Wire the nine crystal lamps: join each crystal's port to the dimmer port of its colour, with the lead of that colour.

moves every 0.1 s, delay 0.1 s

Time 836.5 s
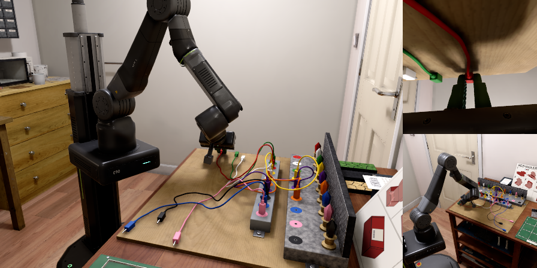C517 R519595509520565573403501526011e475475500

R516473494485493497500
R518473492484493497500
R521475491484493496500
R522477490483492496500
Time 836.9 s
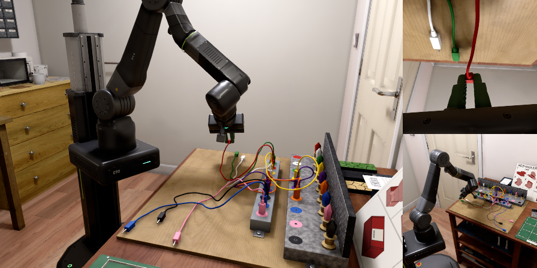C517 R526584506517578560402509515011e469468510

R524480490483492496500
R525482489483492496500
R526485489483492496500
R527487488483493496500
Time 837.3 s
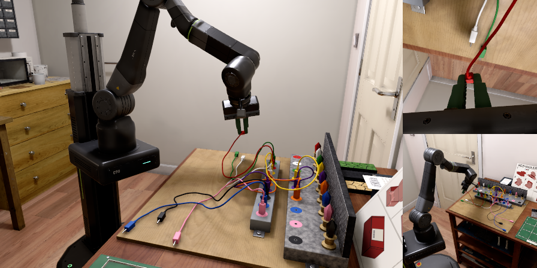C517 R537576501515590541401517500011e466464518

R527489489484493496500
R527491489484493496500
R527491489483492496500
R527491489483492496500
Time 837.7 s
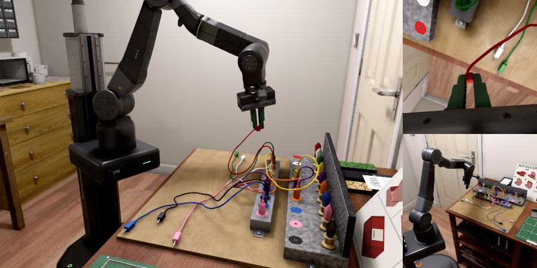C517 R549571496517597519403520484011e469465522

R526491489483492496500
R526491489483492496500
R526491489483493496500
R526492489483493496500
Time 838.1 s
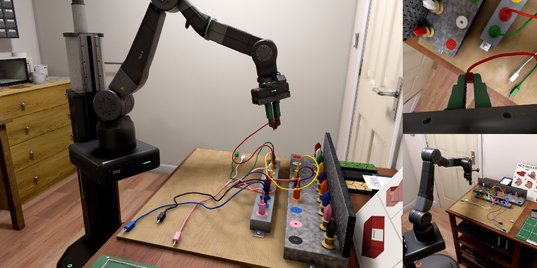C517 R561567491521598496407518467011e473467526

R526493489483492496500
R525496490484492496500
R521505491484492496500
R517515493483493495500
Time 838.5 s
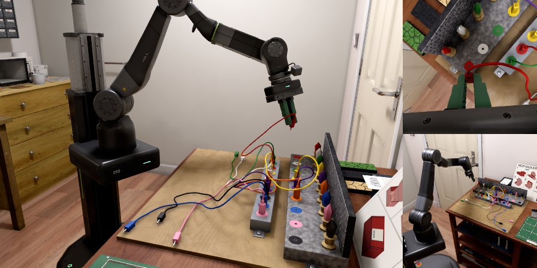C517 R573565486527593475413513453011e479470529

R509524497483493495500
R502528501483492496500
R498529503485493497500
R498528503489494497500
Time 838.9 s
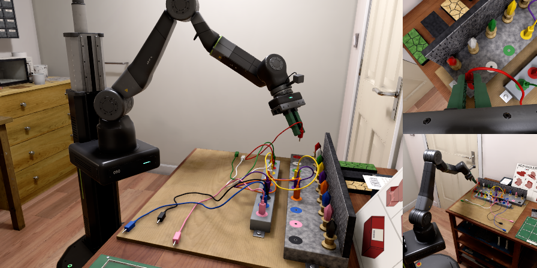C517 R578574485536582456419504441011e484474531

R498523502494496498500
R498515501
R498507500
hold
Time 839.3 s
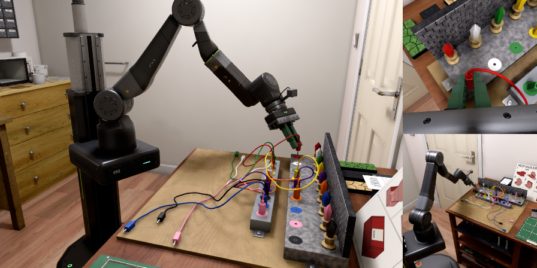C517 R578585486541576450423500436011e489478530

hold
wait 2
R499499499
R499501499
R499504500
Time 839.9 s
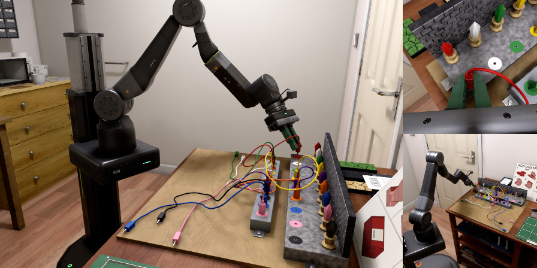C517 R578585486541576450423500436011e489478529

R499506501500500499500
R498506500
R499506500
hold
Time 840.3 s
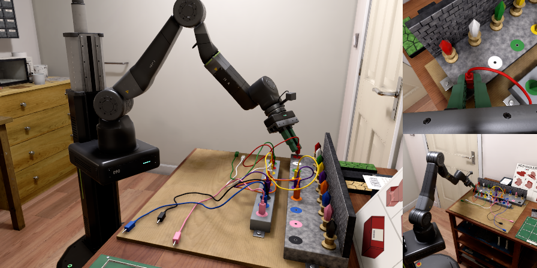C517 R578587486542576450423500436011e490479529

R499500500
hold
hold
R499503500
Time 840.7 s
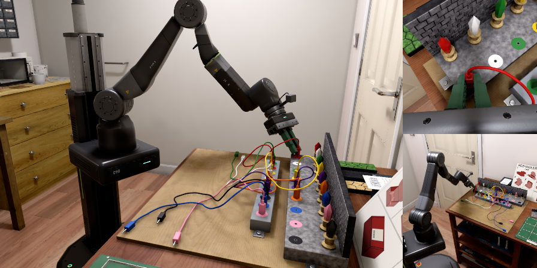C517 R578588486542576450423500436011e491480529

R499506500501500500500
R499508500501500501500
R499508500501500501500
R499509500502500501500
